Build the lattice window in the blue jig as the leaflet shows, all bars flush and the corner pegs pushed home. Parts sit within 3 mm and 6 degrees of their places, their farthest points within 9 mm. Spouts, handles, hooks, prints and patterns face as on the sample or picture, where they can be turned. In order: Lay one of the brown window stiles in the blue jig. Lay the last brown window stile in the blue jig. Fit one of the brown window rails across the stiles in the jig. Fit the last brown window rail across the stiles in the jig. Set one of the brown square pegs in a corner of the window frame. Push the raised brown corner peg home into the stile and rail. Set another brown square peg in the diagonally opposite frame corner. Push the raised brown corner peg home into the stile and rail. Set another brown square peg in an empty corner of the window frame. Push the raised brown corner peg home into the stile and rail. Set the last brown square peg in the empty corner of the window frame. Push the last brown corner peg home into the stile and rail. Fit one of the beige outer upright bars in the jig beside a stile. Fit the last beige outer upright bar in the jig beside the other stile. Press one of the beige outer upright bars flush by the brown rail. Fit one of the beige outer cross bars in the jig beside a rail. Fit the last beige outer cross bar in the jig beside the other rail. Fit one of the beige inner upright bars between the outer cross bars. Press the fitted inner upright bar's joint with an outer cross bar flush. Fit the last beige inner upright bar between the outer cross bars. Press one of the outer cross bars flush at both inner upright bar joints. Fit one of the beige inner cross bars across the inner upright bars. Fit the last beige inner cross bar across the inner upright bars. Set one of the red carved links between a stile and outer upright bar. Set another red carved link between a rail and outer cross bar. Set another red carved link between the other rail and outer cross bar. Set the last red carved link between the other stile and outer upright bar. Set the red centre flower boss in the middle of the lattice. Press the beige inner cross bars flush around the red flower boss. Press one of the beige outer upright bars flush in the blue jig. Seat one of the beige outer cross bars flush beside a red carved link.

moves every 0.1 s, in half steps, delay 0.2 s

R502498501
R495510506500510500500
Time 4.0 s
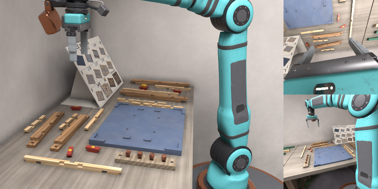C518 R453543466500600500493500400110

R483528512500526500460
R465552521500548500460
R450574529500564500460
R441588534500576500472
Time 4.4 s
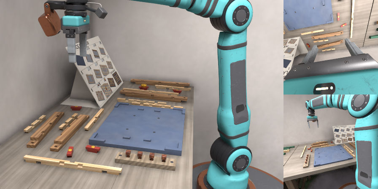C518 R451546467500600500485500401079

R438594536500582500500
R436594536500584500500
R436596536500584500500
R437596534501584503500
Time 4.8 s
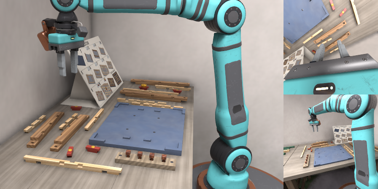C518 R441561472501600500444500417042

R436596536501584503500
R436596536501584503500
R436600536500584500500
R439604535500580500500
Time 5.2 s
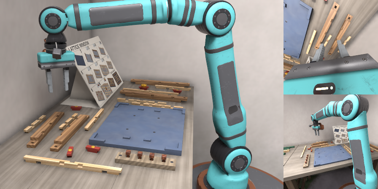C518 R430577478500600500412500453042

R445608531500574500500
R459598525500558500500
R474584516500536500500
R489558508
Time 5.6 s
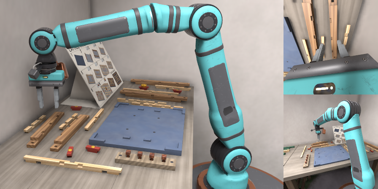C518 R421593483500600500400500492042

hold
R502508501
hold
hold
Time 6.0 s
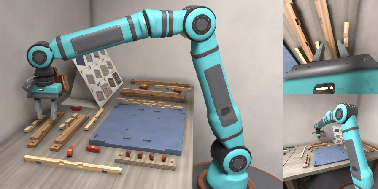C518 R418605485500600500400500508042

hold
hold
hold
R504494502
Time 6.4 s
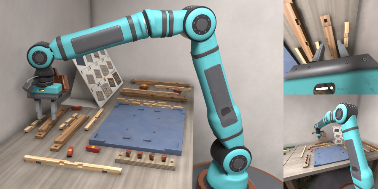C518 R418605485500600500400500508042

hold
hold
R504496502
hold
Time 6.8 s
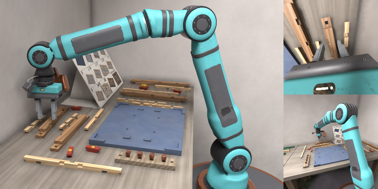C518 R418605485500600500400500508042

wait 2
R502486519
R503478539
R504478569
R506488583
R506504579
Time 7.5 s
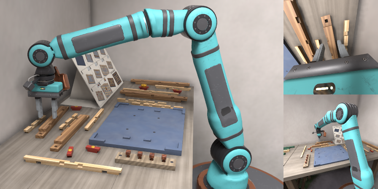C518 R418604486500600500400500507042

R505516558
R504516533
hold
R502502505
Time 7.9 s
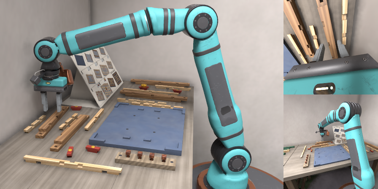C518 R419603499500600499400500507042

hold
hold
hold
R503514499
R501528498
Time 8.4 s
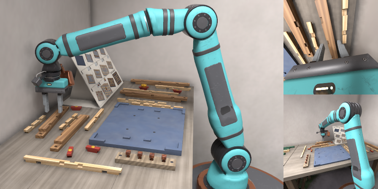C518 R419605501500600500400500508042

R501540498
R500538500
R502528501499500502500
R502516501
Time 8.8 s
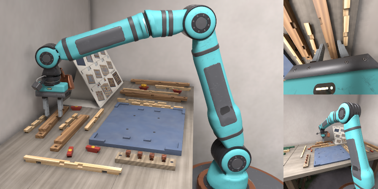C518 R419610501501600500400501508042

R504506502
hold
hold
R502496501500500500460
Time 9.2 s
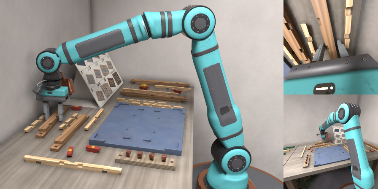C518 R419613501500600499400500508042

R502496501500500500460
R502498501500500500470
hold
hold
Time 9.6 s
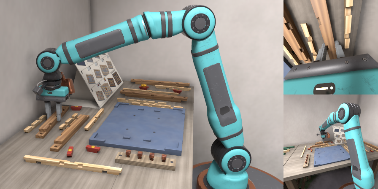C518 R419613501500600499400500508028

hold
R502468501
R505438498500498500500
R527410486500486500500
R556404472500472500500
R589422454500456500500
R612446443500444500500
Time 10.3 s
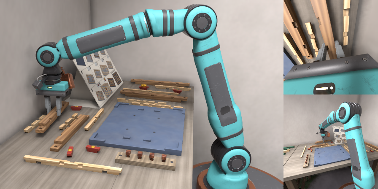C518 R420606500500600500400500506028

R625472436500436500500
R628486433500434500500
R629494432500434500500
R631496432498434499500
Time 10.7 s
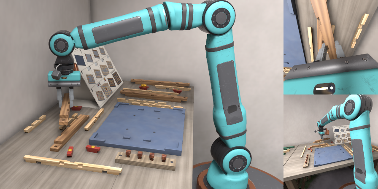C518 R433596493500600500402500482028

R631498432498434499500
R630496434498434499500
R631496432498432499500
R631498432500432500500
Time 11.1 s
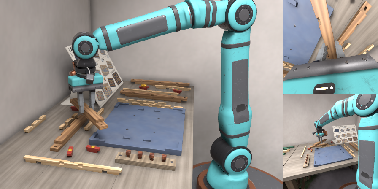C518 R457595480500600500419500442028

R631502432498432499500
R628508433498434499500
R623522435498438499500
R613536442498444499500
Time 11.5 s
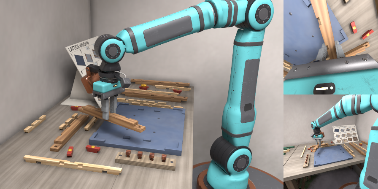C518 R479595468500600500447500415028

R580552459500460500500
R544558477
R515544492498492499500
hold
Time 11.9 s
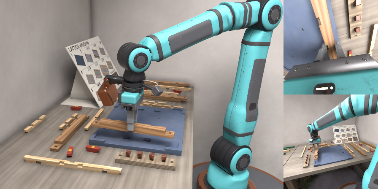C518 R496600459500600500476500403028

R502504501
hold
hold
R501500503
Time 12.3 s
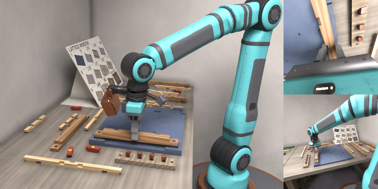C518 R499607457500600499482499402028

R501500503502500501500
R499502502501500503500
R500504500502500505500
R503504499
R507504499500500504500
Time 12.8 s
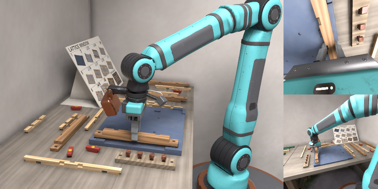C518 R499607458500600500482500402028

R508504502
R506506501500500500500
R506508501499500497500
R504510500500500496500
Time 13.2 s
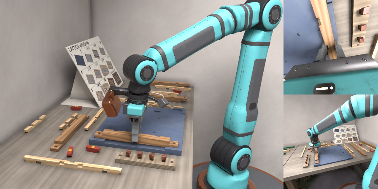C518 R499608457498600500482500402028

R504512500498500495500
R502512501
R502512501
hold
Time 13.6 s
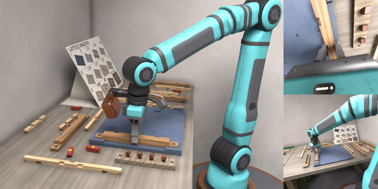C518 R499610457499600500482500402028

hold
R502506501501500498510
R502500501501500498509
R502498501
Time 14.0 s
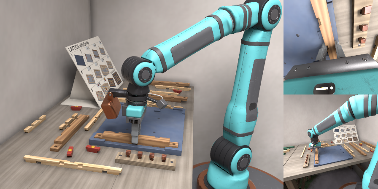C518 R499610457500600499482499402028

hold
hold
hold
hold
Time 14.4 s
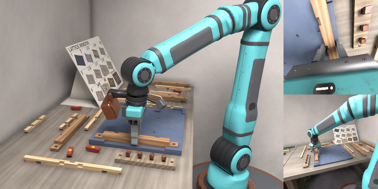C518 R499610457501600500482500402037

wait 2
R499470502
R491444505500508500500
R463426516499530502500
R431432527500556500500
R404452538500576500500
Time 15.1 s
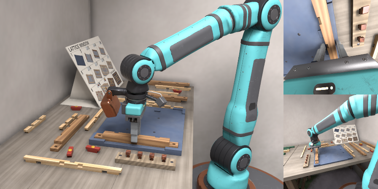C518 R499606458501600500481500402037

R390470542500584500505
R387486545500588500500
R387492545502588501500
R387496545502590501500
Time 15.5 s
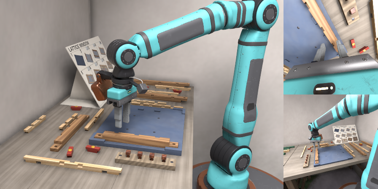C518 R488598462501600499452500412037

R388498543502588501500
R388500543501588503500
R388504543502588501500
R390512544502588501500
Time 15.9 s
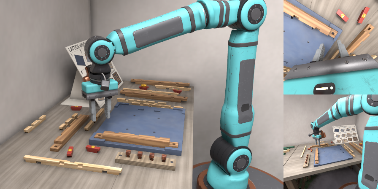C518 R469597469501600499415500447042

R398524541500582500500
R423538529499562502500
R455548520499536502500
R483538507502516501500
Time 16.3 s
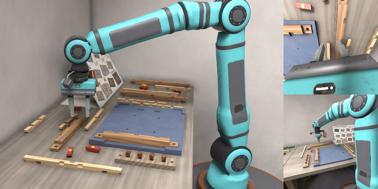C518 R448599477500600500400500501042

hold
hold
hold
hold
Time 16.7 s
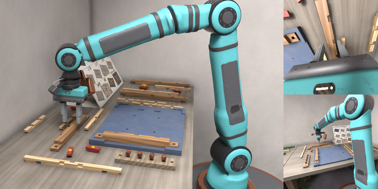C518 R441605479500600500402500518042

R502514501
R502528501
R502540501
R501536503
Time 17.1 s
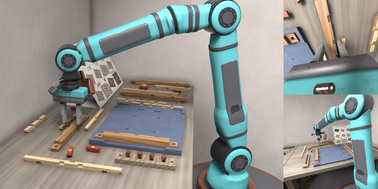C518 R442607479500600500402500518042

R502526501
R502516501
R502506501
hold
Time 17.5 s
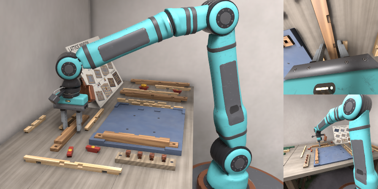C518 R441613479500600500402500518042

hold
R502498501499500502460
R502498501499500502460
R502498501500500500472
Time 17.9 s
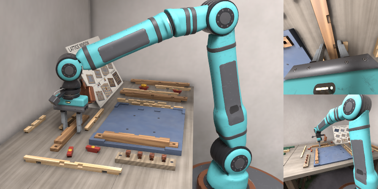C518 R441614479500600500402500518039

R502498501498500499500
hold
hold
hold
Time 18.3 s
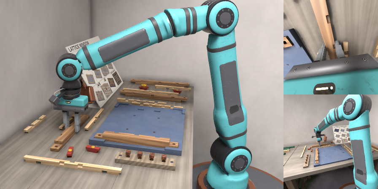C518 R441614479500600500402500518028

R502468501
R505440504500498500500
R524410519500486500500
R550406540500470500500
R579422561499452502500
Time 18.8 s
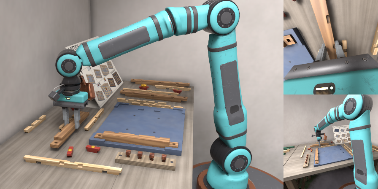C518 R441610479500600500402500518028

R600446578499440502500
R612472586500432500500
R615486589502430501500
R615494589503428499500
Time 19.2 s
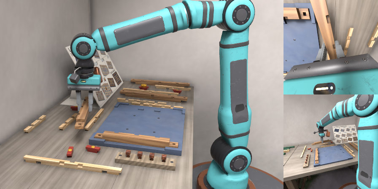C518 R452597487499600499400499495028

R616496590502428501500
R617496588503428499500
R617498588500428500500
R617498588502428501500
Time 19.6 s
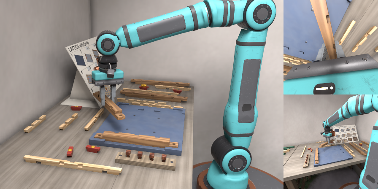C518 R473596504499600499413499451028

R617500588500428500500
R615502587502428501500
R614508586503430499500
R608522584503432499500
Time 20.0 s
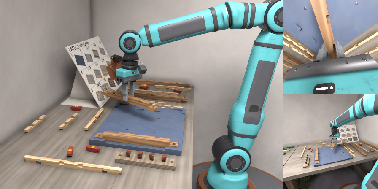C518 R490596517499600499437499423028

R600538578503438499500
R571554555500456500500
R539558530500476500500
R514544509
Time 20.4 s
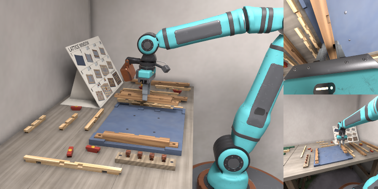C518 R511600532499600499475499403028

R504524502
hold
hold
hold
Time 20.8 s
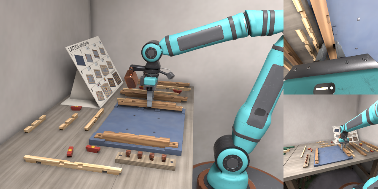C518 R514608534500600499482499402028

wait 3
R500498500
hold
hold
R501498498
R501500498502500501500
R498502499503500504500
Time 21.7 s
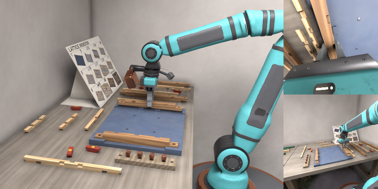C518 R513608534500600499482499402028

R500502500502500505500
R503502499
R507502499500500504500
R507506499
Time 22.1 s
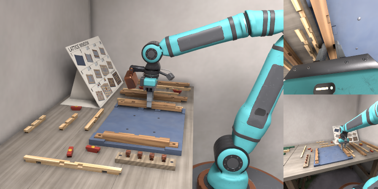C518 R513608534498600500482500402028

R507506499500500500500
R503508499500500496500
R503510499498500495500
R501512498498500495500
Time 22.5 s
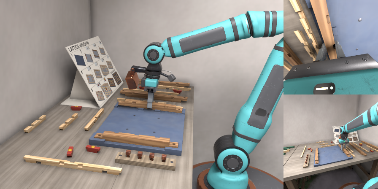C518 R514609534497600500482500402028

R500512500
R500512500
hold
hold
